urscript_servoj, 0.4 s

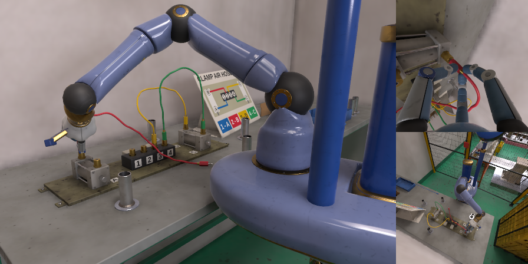R joints 2 56 52 97 76 -79 -54, 631 166 134, 66 -43 -62, 52 -34 78, 10, tips 0 -17 145, 8 6 147, -10 7 147. Torso joints 591. Base. Camera -154 749 428, 51 -81 -29, -85 -53 -1
servoj([0.0308, 0.9847, 0.9104, 1.6996, 1.3221, -1.3755, -0.9351])
rq_move(237)
set_thumb([0.000, -0.017, 0.145])
set_index([0.008, 0.006, 0.147])
set_middle([-0.010, 0.007, 0.147])
set_torso([0.591])
set_base([0.000, 0.000, 0.0000])

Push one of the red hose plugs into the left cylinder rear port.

servoj([0.0149, 1.0176, 0.8862, 1.6961, 1.3027, -1.3692, -0.9091])
rq_move(244)
set_thumb([0.000, -0.004, 0.139])
set_index([-0.013, -0.008, 0.131])
set_middle([0.013, -0.007, 0.132])
set_base([0.000, 0.000, -0.0004])
